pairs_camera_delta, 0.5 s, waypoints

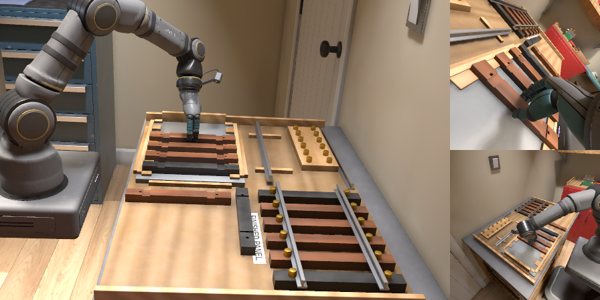R -82 -37 1344, -6 87 48, 5 49 -87, 21, tips 13 23 106, 18 57 107, 4 57 108. Base. Camera 578, 6 -91 -41

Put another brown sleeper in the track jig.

position x=+0 y=+2 z=+2 rotation rx=-4.2 ry=-0.3 rz=-0.1 grip=-8 thumb thumb_x=-1 thumb_y=+1 thumb_z=-1 index index_x=+0 index_y=-2 index_z=+0 middle middle_x=+0 middle_y=-2 middle_z=-1 | base forward=+0 left=+0 turn_left=+0.0
